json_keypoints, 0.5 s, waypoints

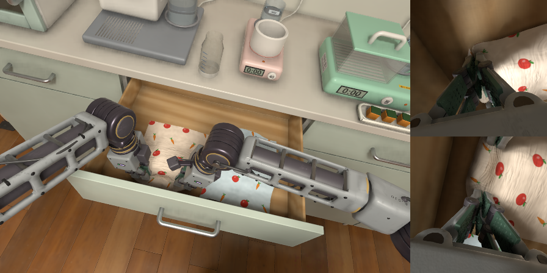R 456 327 707, 0 29 -96, 100 0 0, 2. L 455 451 705, 0 -17 -98, 100 -2 0, 2. Camera 188 304 1354, 55 -1 -83, 18 -98 13
{"right": {"points": [456.1, 292.8, 821.8, 444.8, 327.3, 706.9, 467.1, 327.3, 706.8]}, "left": {"points": [455.9, 471.9, 823.5, 466.6, 450.8, 705.4, 444.2, 451.3, 705.4]}}

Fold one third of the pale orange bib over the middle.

{"right": {"points": [454.5, 292.2, 822.1, 441.4, 326.5, 707.1, 467.0, 326.5, 707.0]}, "left": {"points": [452.8, 473.5, 823.8, 464.6, 452.4, 705.6, 439.3, 452.9, 705.6]}}
